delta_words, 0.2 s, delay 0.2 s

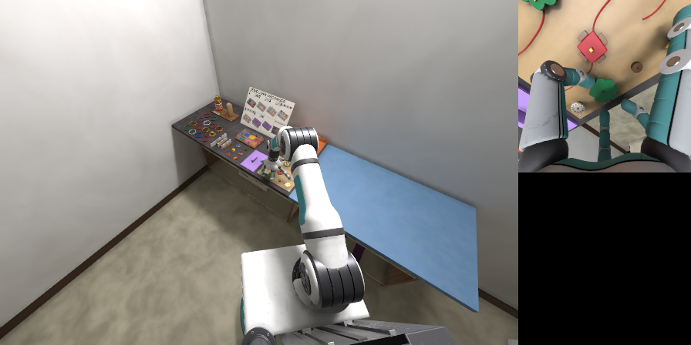R 83 889 697, 0 100 0, -64 0 -77, 55, tips 0 -36 137, 113 -37 129, 21 29 136, -21 29 136, -113 -37 129. Camera 916, 0 78 62, 100 0 0

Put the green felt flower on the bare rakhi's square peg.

R left 1 down 16 tipaway 0 open 1t500500500i500500500m500500500r500500500l500500500
